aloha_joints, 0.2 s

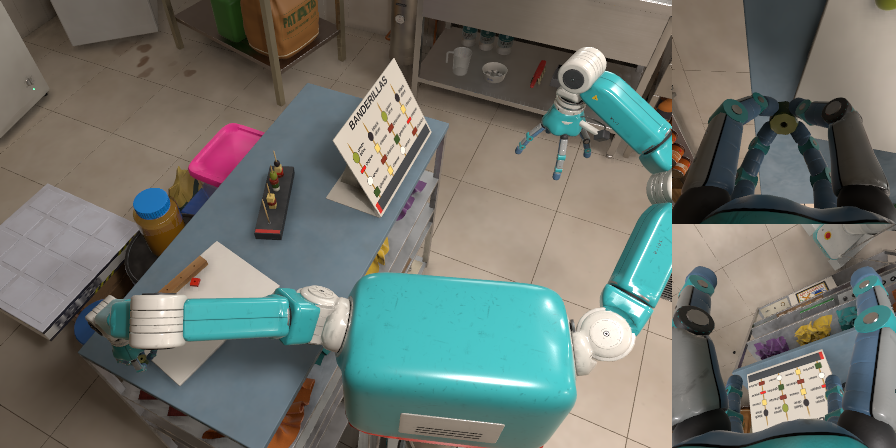R joints 116 55 -69 78 -62 115 146, 440 -202 436, 0 0 -100, 0 100 0, 126, tips 0 -73 123, 72 0 123, 0 72 123, -72 0 123. L joints 53 140 -117 96 -45 46 -33, 8 722 87, 1 0 -100, 89 46 1, 18, tips 0 15 123, 16 0 123, 0 -17 123, -16 0 123. Torso joints 482. Base. Camera -495 118 1313, 61 12 -78, 13 -99 -5
[0.922, 2.451, -2.044, 1.682, -0.793, 0.798, -0.584, 0.15, 0.000, 0.015, 0.123, 0.016, 0.000, 0.123, 0.000, -0.017, 0.123, -0.016, 0.000, 0.123, 2.025, 0.960, -1.198, 1.354, -1.086, 2.014, 2.550, 1.00, 0.000, -0.073, 0.123, 0.072, 0.000, 0.123, 0.000, 0.072, 0.123, -0.072, 0.000, 0.123, 0.482, 0.000, 0.000, 0.000]

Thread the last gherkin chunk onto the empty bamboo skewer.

[0.924, 2.449, -2.044, 1.681, -0.793, 0.798, -0.589, 0.03, 0.000, 0.004, 0.118, -0.001, 0.000, 0.114, 0.000, -0.001, 0.115, -0.001, 0.000, 0.115, 2.023, 0.967, -1.196, 1.364, -1.084, 2.013, 2.553, 1.00, 0.000, -0.073, 0.123, 0.072, 0.000, 0.123, 0.000, 0.072, 0.123, -0.072, 0.000, 0.123, 0.482, -0.001, 0.000, 0.009]
